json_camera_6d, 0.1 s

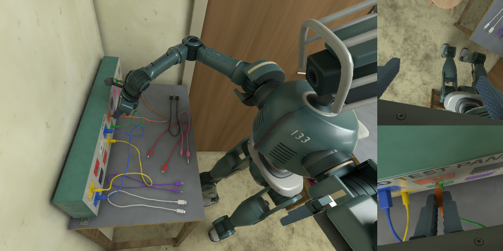R -298 -46 771, -60 54 59, -10 -78 62, 9. L 182 196 262, -15 63 76, -34 -76 56, 110. Base. Camera 740, 15 -63 -76
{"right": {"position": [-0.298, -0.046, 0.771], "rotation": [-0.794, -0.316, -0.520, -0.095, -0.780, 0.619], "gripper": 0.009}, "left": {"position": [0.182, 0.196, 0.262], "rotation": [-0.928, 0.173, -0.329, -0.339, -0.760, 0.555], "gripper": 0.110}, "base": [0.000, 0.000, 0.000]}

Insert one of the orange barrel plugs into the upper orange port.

{"right": {"position": [-0.306, -0.045, 0.769], "rotation": [-0.793, -0.317, -0.520, -0.095, -0.779, 0.619], "gripper": 0.000}, "left": {"position": [0.182, 0.196, 0.262], "rotation": [-0.928, 0.173, -0.329, -0.339, -0.760, 0.555], "gripper": 0.110}, "base": [0.000, 0.000, 0.000]}
